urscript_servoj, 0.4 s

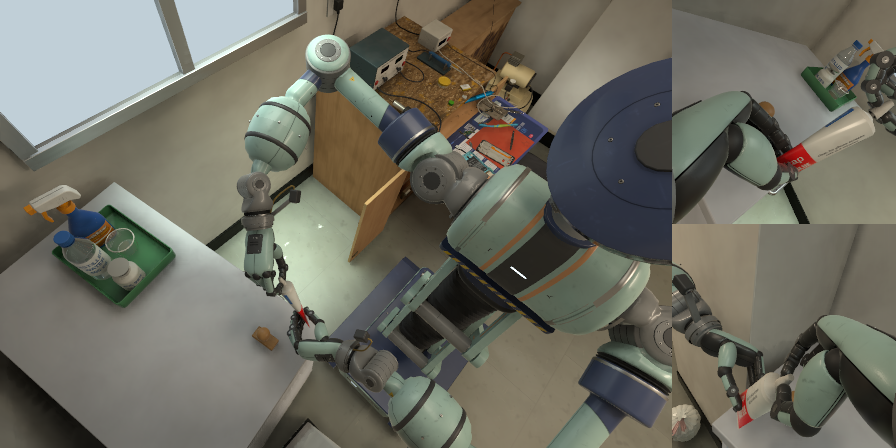R joints 32 103 -45 120 148 -34 -38, 414 -330 1037, -2 49 -87, 84 48 25, 2, tips 17 34 107, 20 56 107, 7 45 63, -10 43 56. L joints 67 8 -92 98 38 -29 116, 413 -270 952, -41 -81 -41, -91 36 20, 7, tips 15 -35 125, 21 -57 126, 4 -57 125, -12 -53 123. Torso joints 410. Camera 557 -120 1785, -39 -27 -88, -68 72 8
servoj([0.5660, 1.8001, -0.7785, 2.0950, 2.5868, -0.5968, -0.6675]) # right
rq_move(250) # right
set_thumb([0.017, 0.034, 0.107]) # right
set_index([0.020, 0.056, 0.107]) # right
set_middle([0.007, 0.045, 0.063]) # right
set_ring([-0.010, 0.043, 0.056]) # right
servoj([1.1744, 0.1418, -1.5991, 1.7105, 0.6681, -0.5053, 2.0292]) # left
rq_move(236) # left
set_thumb([0.015, -0.035, 0.125]) # left
set_index([0.021, -0.057, 0.126]) # left
set_middle([0.004, -0.057, 0.125]) # left
set_ring([-0.012, -0.053, 0.123]) # left
set_torso([0.410])

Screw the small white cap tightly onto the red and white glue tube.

servoj([0.4620, 1.8804, -0.7041, 2.1753, 2.4509, -0.4661, -0.3374]) # right
rq_move(255) # right
set_thumb([0.019, 0.044, 0.102]) # right
set_index([0.021, 0.046, 0.102]) # right
set_ring([-0.010, 0.042, 0.057]) # right
servoj([1.1740, 0.1429, -1.5974, 1.7133, 0.6670, -0.5069, 2.0313]) # left
rq_move(255) # left
set_thumb([0.020, -0.053, 0.119]) # left
set_index([0.020, -0.043, 0.120]) # left
set_middle([0.004, -0.055, 0.125]) # left
set_ring([-0.012, -0.049, 0.121]) # left
